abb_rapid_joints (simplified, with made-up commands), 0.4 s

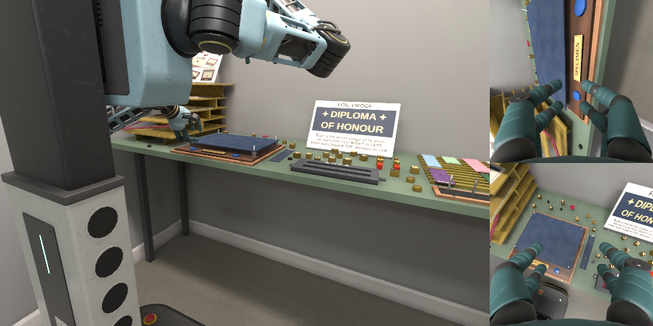R joints 78 35 -44 110 -116 102 -51, 532 -116 1177, 58 21 -79, 34 -94 0, 79, tips 18 -48 131, 19 48 131, -19 48 131, -19 -48 131. L joints -9 20 -43 139 152 83 -137, 400 95 904, 77 -1 -64, -64 0 -77, 26, tips 18 21 131, 19 -21 131, -19 -20 131, -19 21 131. Torso joints 700. Base. Camera -350 -513 1074, 85 44 -29, 46 -89 2
T_ROB_R: MoveAbsJ [77.6,34.9,-44.3,110.2,-116.4,102.1,-51.5], v10, fine, tool0;
T_ROB_R: g_MoveTo 79.5;
T_ROB_R: Set_thumb [18.5,-48.1,131.3];
T_ROB_R: Set_index [18.6,47.6,131.2];
T_ROB_R: Set_middle [-18.6,48.4,131.2];
T_ROB_R: Set_ring [-18.6,-47.7,131.4];
T_ROB_L: MoveAbsJ [-9.2,19.9,-43.4,139.4,152.2,82.8,-137.2], v10, fine, tool0;
T_ROB_L: g_MoveTo 25.6;
T_ROB_L: Set_thumb [18.3,21.2,131.1];
T_ROB_L: Set_index [18.6,-20.5,130.6];
T_ROB_L: Set_middle [-18.6,-20.4,130.8];
T_ROB_L: Set_ring [-18.6,20.7,130.8];
Set_torso [700.0];
Set_base [0.0,0.0,0.0];

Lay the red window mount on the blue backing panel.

T_ROB_R: g_MoveTo 79.7;
T_ROB_R: Set_thumb [18.5,-48.3,131.2];
T_ROB_R: Set_index [18.6,47.9,131.2];
T_ROB_R: Set_middle [-18.6,48.3,131.7];
T_ROB_R: Set_ring [-18.6,-48.0,131.4];
T_ROB_L: MoveAbsJ [-12.0,22.2,-38.9,138.1,145.7,77.0,-127.8], v80, fine, tool0;
T_ROB_L: g_MoveTo 25.7;
T_ROB_L: Set_thumb [18.2,21.4,131.1];
T_ROB_L: Set_index [18.6,-20.9,130.7];
T_ROB_L: Set_middle [-18.6,-21.0,130.7];
T_ROB_L: Set_ring [-18.6,21.2,130.7];
Set_base [0.1,0.1,0.0];
